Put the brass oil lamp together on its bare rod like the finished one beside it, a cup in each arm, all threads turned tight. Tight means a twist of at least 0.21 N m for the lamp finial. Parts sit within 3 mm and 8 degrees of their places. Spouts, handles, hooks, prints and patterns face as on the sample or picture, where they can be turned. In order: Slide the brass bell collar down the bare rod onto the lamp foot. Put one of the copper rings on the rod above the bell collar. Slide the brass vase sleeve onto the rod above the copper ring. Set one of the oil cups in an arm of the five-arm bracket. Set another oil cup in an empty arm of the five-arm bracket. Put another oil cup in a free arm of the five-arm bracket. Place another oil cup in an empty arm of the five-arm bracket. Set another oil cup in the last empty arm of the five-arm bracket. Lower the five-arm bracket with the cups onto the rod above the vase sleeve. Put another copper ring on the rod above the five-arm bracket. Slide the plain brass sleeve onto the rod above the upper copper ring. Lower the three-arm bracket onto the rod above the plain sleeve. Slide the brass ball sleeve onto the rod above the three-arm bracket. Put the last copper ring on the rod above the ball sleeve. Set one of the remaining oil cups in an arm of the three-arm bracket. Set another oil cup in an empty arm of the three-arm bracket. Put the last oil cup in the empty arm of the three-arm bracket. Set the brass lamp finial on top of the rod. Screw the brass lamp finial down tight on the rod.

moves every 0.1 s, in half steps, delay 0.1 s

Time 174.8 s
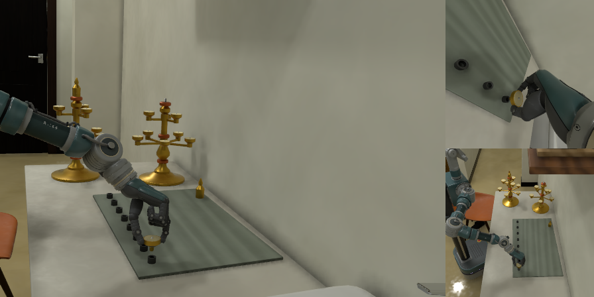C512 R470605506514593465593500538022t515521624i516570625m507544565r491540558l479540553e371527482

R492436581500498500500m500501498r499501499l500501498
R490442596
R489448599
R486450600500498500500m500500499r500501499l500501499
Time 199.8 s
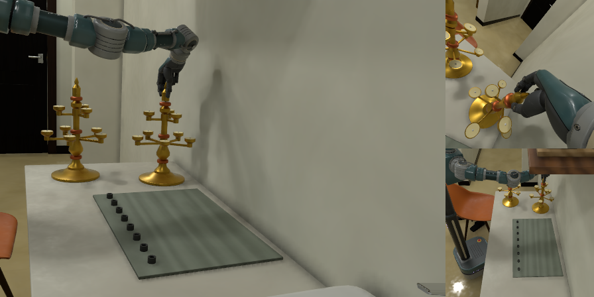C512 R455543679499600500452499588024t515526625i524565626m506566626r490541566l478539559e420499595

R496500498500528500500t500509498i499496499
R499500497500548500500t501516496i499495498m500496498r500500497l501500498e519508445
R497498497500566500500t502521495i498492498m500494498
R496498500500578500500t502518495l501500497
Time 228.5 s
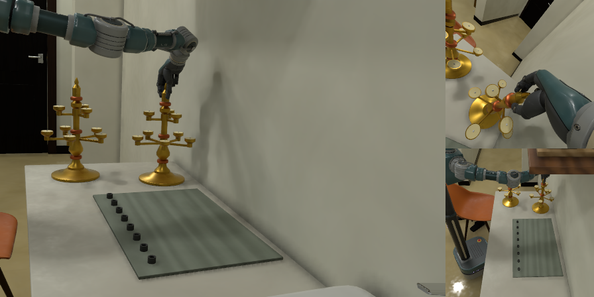C512 R455545679499600501454499589024t515526624i524565625m506565626r490540566l479539559e422497592

R498496499500546500500i499500500m500499500
R496498498500564500500t501507499i499498500m500496499r500500499
R496498498500576500500t501514497i499496499m500493498r500500497l500500498
R496496498500580500500t501510498m500495498
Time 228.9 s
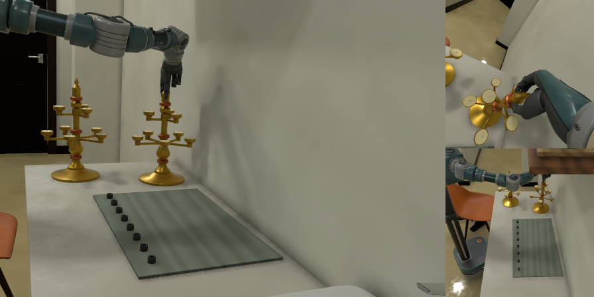C512 R455545679500600500497500600023t515527624i524565626m506565626r490540565l479539559e425497580

R496496500502580501500t501510498i499494498m500494498r500500497l501500497
R497496501502580501500t501511497i499493498m499493497r500500497
R497496501500582500500t502513497m499492497l501501497
R497496501499588502500i499493498r500500497
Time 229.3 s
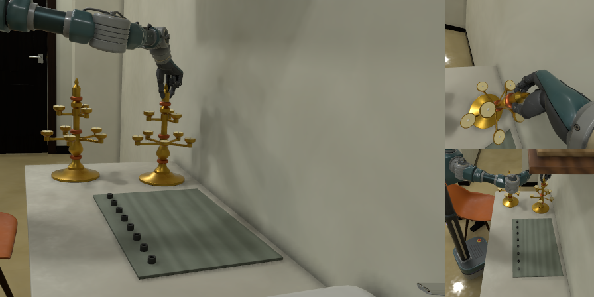C512 R455545679499600500554500584022t515528624i524564625m506565625r491540562l480539556e426495577

R497496501499592502500t502513496l500500498
R498498499500600500500t502514496r499500497l500500498
R498498499500608500500l500500498
R500496500500610500500e467496595
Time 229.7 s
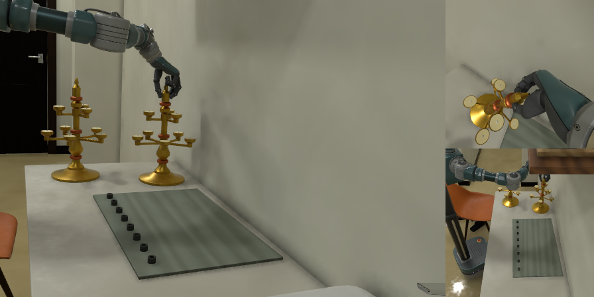C512 R455545679499600501597501526022t515527624i524564625m506564625r490540559l479540553e423496588

R500498500497610501500r500501498l500501499
R498498499497606501500
R499498497497598501500
R497498497499582502500t503516496r500502499l500501499
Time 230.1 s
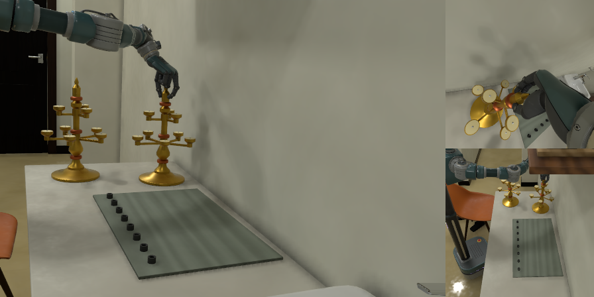C512 R455545680500600501587501451022t513527624i524562625m506564625r490541557l479541552e413495610

R497498497499566502500
R495498496499540502500
hold
R497498497500502500500
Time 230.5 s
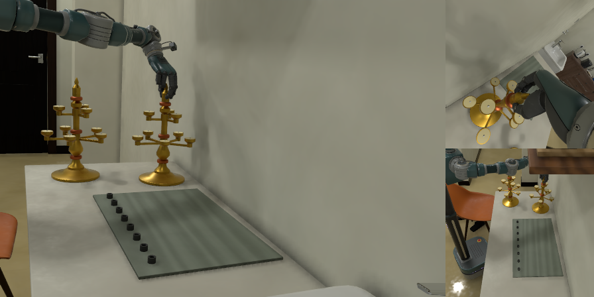C512 R455545680499600501568501426022t514527624i524563625m506564625r490542556l478542551e404494621

hold
Rt503513497i499495499m500494498
R496498498500498500500t501505499i500498499m500497499
R496498498500494500500t500499500i500501500m500501500
R496498498500480500500t500499500i500501500m500501500
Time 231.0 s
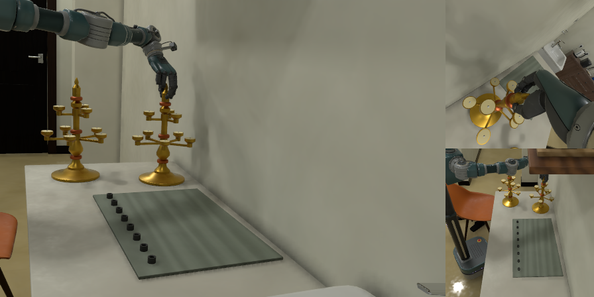C512 R455544680500600500569500427023t513526624i524563625m506564626r490542556l478542551e405494620

R496498498500462500500t500499500i500502500m500502500
R495498496502436501500t500498500i500503500m500502500e557506431
R495498496502416501500t500496500i500505500m500505500
R495500496500406500500t501495500i500507500m500506500r500498503l501498503
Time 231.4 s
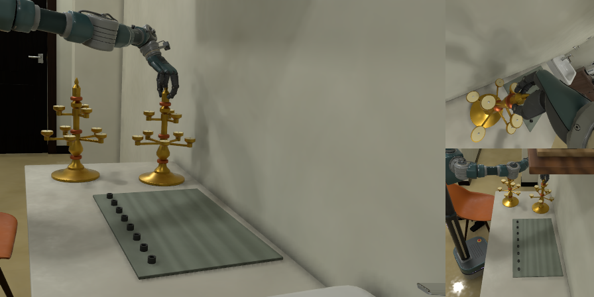C512 R455544680500600501590501456028t513524624i524566625m506567626r490542556l478542551e416495605

R494500500500402500500r500498506l500498505e544502410
R495498502500402500500t501500500r500499505l500499504
R496498500501402498500r500500503l500500502
R496498500502402501500m501500499r500500502l500500502e522498427
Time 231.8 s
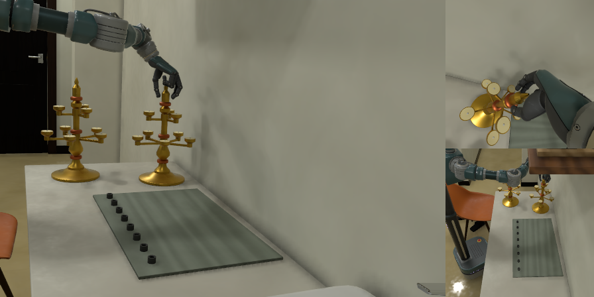C512 R455545679499600500598501518037t514520624i524572625m506573626r490540561l478540555e423495591

R496498498502402501500r500500502
R496498498503408499500r500500502
R496500500503414499500r500500502l501500502e505498472
R497498501502418501500r500500502
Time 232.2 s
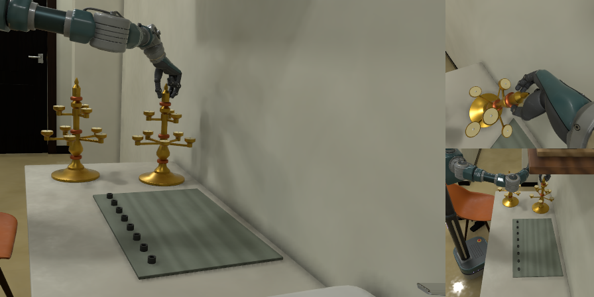C512 R455545679500600500562500579036t515521624i524572625m507572625r490540564l478540557e426495578

R498496499502422501500
R498498499502422501500l500500501
R496500498500420500500r500500501
R496500498501416498500
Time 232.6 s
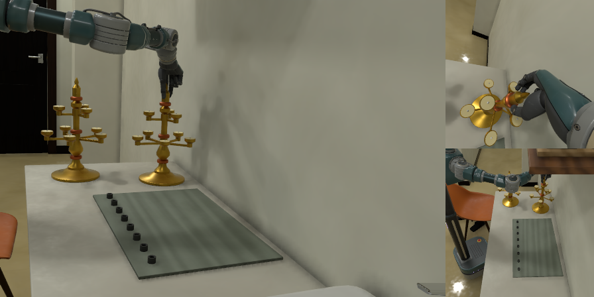C512 R455545679499600500506500600036t515521624i524572625m507572625r490540565l479539559e426496579

R494498498501424498500
R494498498501438498500
R494498498501460498500
R494498498500482500500
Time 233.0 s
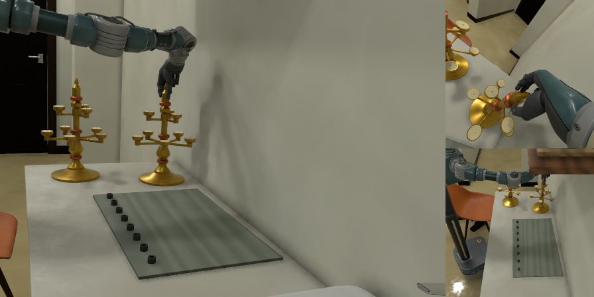C512 R455545679499600501450499587036t515521624i524572625m507573625r490540566l479539559e421497595

hold
hold
hold
R494498500500504500500t500505500i500496500m500496500
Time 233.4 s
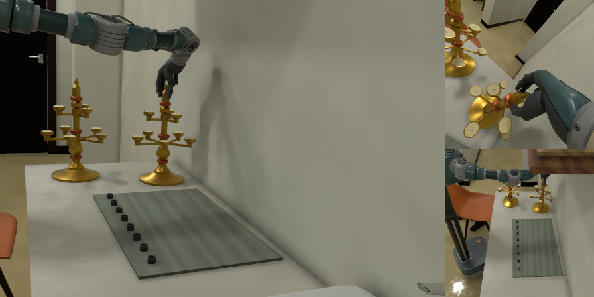C512 R455545679499600500447499584036t515521624i524572625m507573625r490540566l479539559e420496597

R494498500500506500500
R496500498501508498500t500505500i500496500m500496500
R497498497501508498500t500504500i500496500m500496500
R497498497500508500500t500499500i500496500m500496500
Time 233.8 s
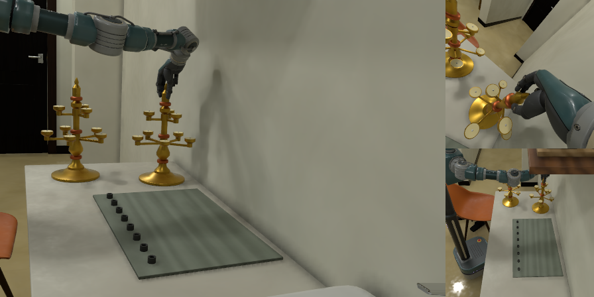C512 R455545679499600501450499587028t515526624i524568625m507568625r490540566l479539559e421497594

R496500500500510500500i500496500m500496500
R496500500498526499500i500495500m500501500e509500473
R497498497498546499500t501507499i499499500m500499500r500500499
R497496497500564500500t501514497i499497499m499497499r500500497l500500498
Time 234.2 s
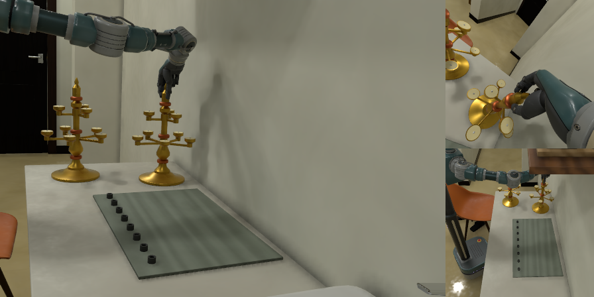C512 R455545680500600500464500593026t514524625i524564626m507566625r490540566l479539559e423497587

R496496498502576501500m499495498l501500497
R497496501502580501500t501510498i499494498r500500497e512484455
R497496503502580501500t501510498i499492498m500494498r500500497l501501498
R497496501500580500500i499493498l500500498
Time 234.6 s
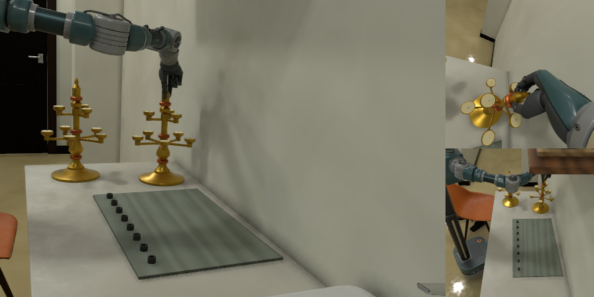C512 R455545679499600500512500599022t514528624i524565625m506566625r490540563l479539557e426496578

R497496501500582500500t502512497r500500497l500500498
R499496502500588500500t502514497i498493498m500494498l500500498
R500496500499594502500t502515496m500493498r499500497l500501498
R500496500499602502500t502516496i498492498l500501498
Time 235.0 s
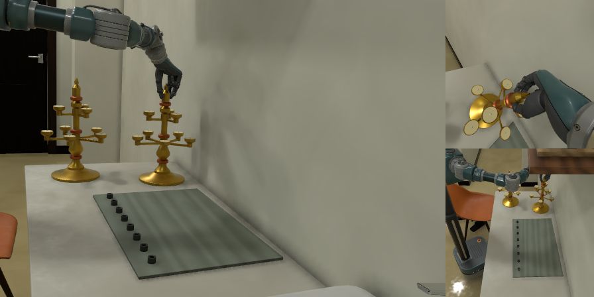C512 R455545679499600500567500574022t514528624i524564625m506565625r491540560l479540554e426493578

R500498500500608500500r500501498l500501498
R500498500500610500500r500501498l500501498
R499498497497610501500e455500603
R499498497497606501500
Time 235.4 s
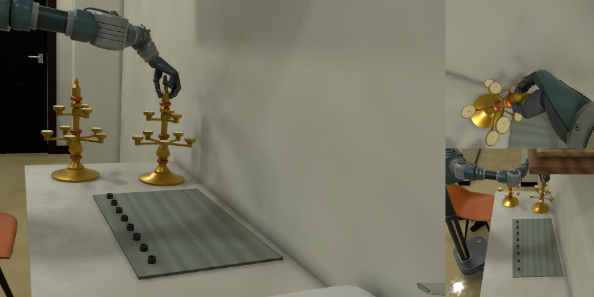C512 R455545680499600501600501496022t513527625i523563625m506564625r490541557l478541551e419494599

R499498497497600501500t504517495r500502499
R497498497497584501500
R497498497497564501500
R495498496500538500500
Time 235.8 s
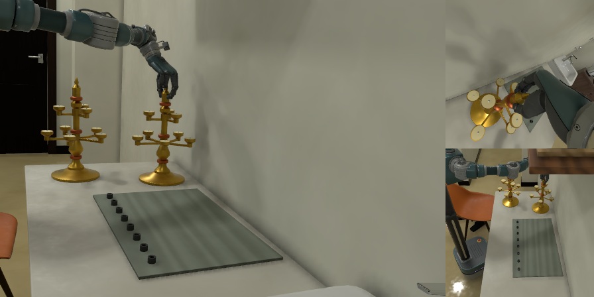C512 R455545680499600501575501434021t512528624i523563625m506565625r490543556l478542551e406493619

R495498496500516500500
hold
hold
R494498498500500500500
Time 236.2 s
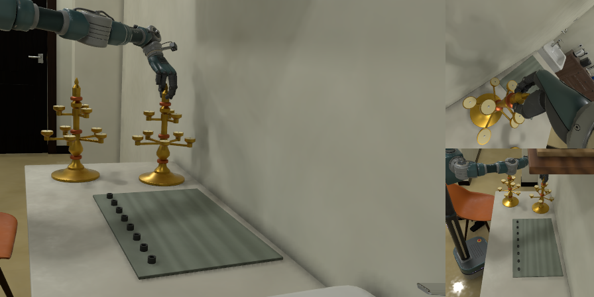C512 R455545680500600500567500426022t512528624i523563625m506565625r490543556l478542551e404493621

hold
Rt506516496i499493498m500493497
hold
Ri499494498
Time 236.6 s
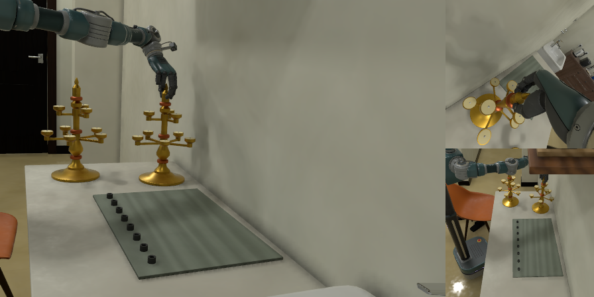C512 R455545680501600500567500426022t513528624i523563625m506565625r490543556l478542551e404493621

R497498497499498502500t502508498i500497499m500497499
R497498497501496503500t499500500i499500500m500501500
R497498497501482503500t499499500i500501500
R495500496501464503500t500499500i500502500m500502500
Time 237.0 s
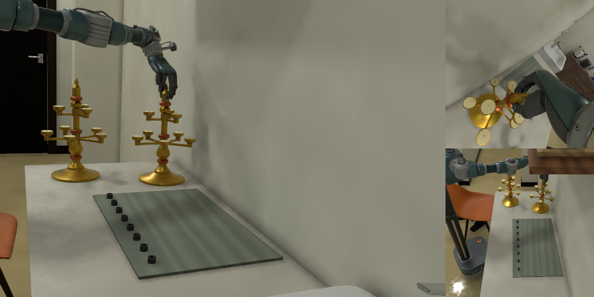C512 R455545680500600501569500428024t513526625i523564626m506566625r490543556l478542551e406493619

R495500496500444500500t500498500i500502500m500502500
R495498496500422500500t500497500i500503500m500503500
R494498498500410500500t501495500i500507500m500505500r500499502l500499501e554502412
R494498498500404500500r500498506l501498505
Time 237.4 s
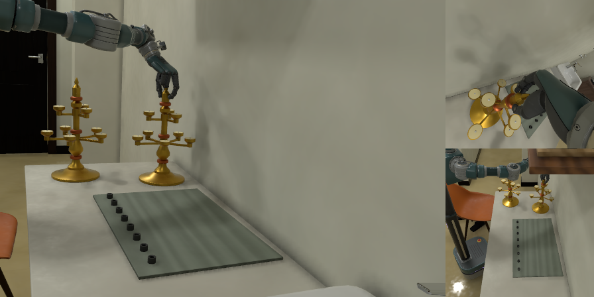C512 R455545679500600500595500468030t513523625i523567626m506569625r490543556l478542551e418495602

R494498500502402501500t502498500r500499505l500499504
R496500500502402501500t501500500r500499503l500499503
R496498500502402501500t501501500r500500502l500500502e524500428
R496498500501402498500
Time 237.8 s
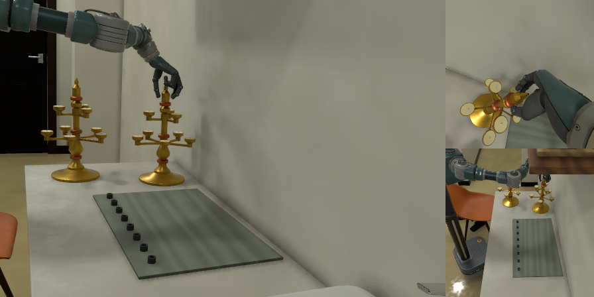C512 R455545679499600500592501539037t514520625i523572626m506572625r490541561l478540555e425495584

R496498500503406499500r500500502l500500502
R496500500502412501500r500500502e507496473
R497498501502418501500l500500502
R498496499502420501500r500500502
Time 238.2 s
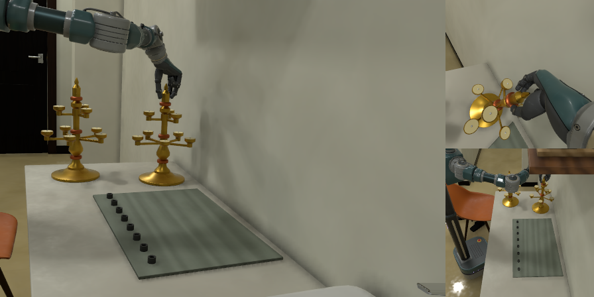C512 R455545679500600499546501589036t515521625i523572626m506572625r490541564l478540558e426495576

R498498499502422501500l501500501
R498498499503420499500
R496500498501418498500r500499501l501499501
R494500500501420498500
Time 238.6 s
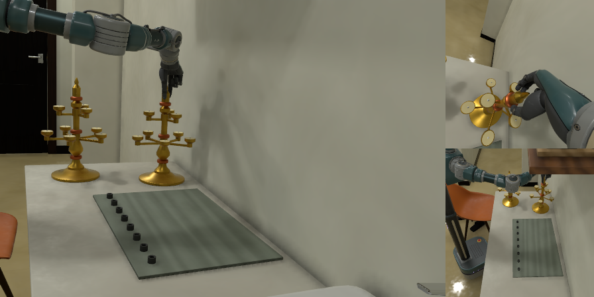C512 R455545679499600500488500599036t515521625i523572626m506572625r490541565l479540559e424498584

R494500500500434500500
R494498498500454500500
R495496496501476498500
hold
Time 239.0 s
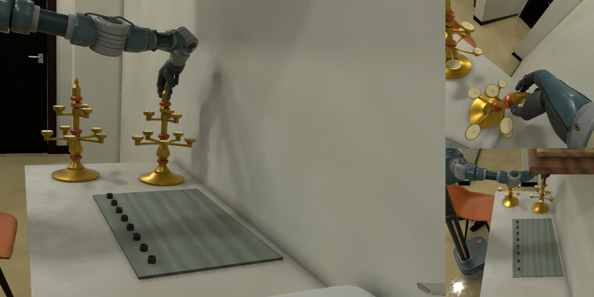C512 R455545680499600500448499586036t515521625i523572626m506572625r490540566l479539560e420497596

R497498497
hold
hold
hold
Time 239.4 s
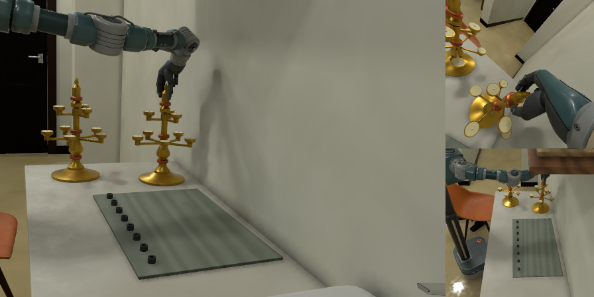C512 R455545679500600500447499585036t515521625i523572626m506572625r490540566l479539560e420497596

R494498498500504500500t500503500i500498500m500498500
R494496498500506500500t500506500i500494500m500495500
R496498498500506500500t500506500m500495500
R496498498500506500500t500506500i500494500m500495500
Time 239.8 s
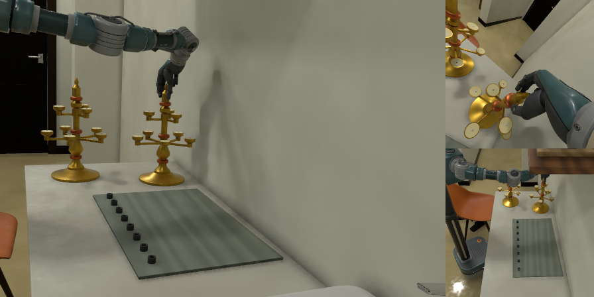C512 R455545679499600500450499586029t515525625i523569626m506569625r490540566l479539560e421497595

R494498500500508500500t500502500i500494500m500495500
R494498500500512500500t500500499i500494500m500495500e505494487
R496498500500526500500t501505498i500498499m500498499
R496498498500546500500t502515496i499496498m500496498r500500498l500501498
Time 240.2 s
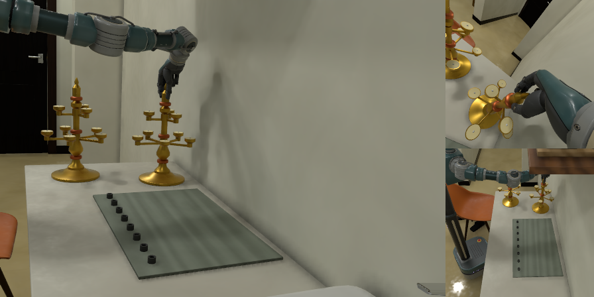C512 R455545680499600500457500590024t514525625i524563626m506564626r490540566l479539560e423496590

R497496497500564500500t503523493i499493497m500493496r500500497l500500497
R496496498500576500500t503524493i498490497m500491496l501500497
R495496502500580500500r500500497l501500497
R495494502502580501500r500500497
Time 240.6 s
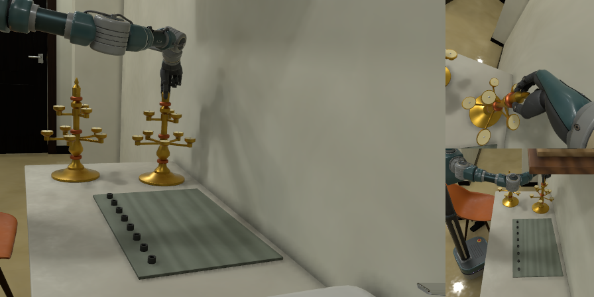C512 R455545679500600500505500600021t515529624i524564625m506565625r491540563l479539557e426495578

R497494503502580501500l500500498
R497496503500582500500r500500497l500500498
R497496501499586502500
R497496501499592502500r499501497l500501498
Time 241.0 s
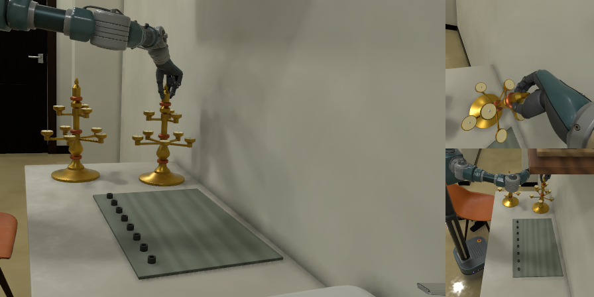C512 R455545679499600500561500580021t514529624i524564625m506565625r491540560l479539554e426493578

R497496501500602500500
R497496501498608499500
R500496500497610501500t504522493r500501499l500501499
R498496499499610502500e456498605
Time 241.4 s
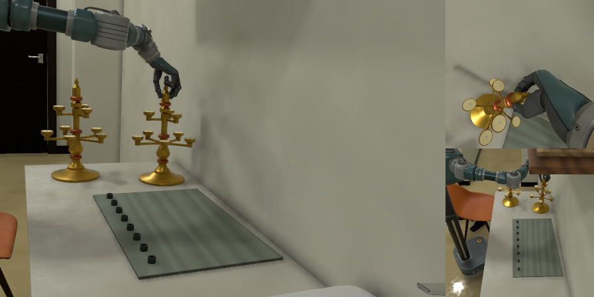C512 R455545680499600501599500517021t514528624i523564625m506565625r490541558l479540552e422494594

R498496499499606502500
R499496497497600501500t505522493r500501499l500501499
R497496497497584501500
R495498496497566501500
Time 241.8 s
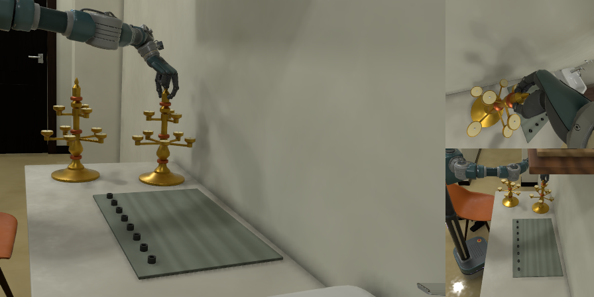C512 R455545680500600501583501445021t513528624i523563625m506565625r490542556l478542551e410494614

R495498496499540502500
R495498496499516502500
hold
hold
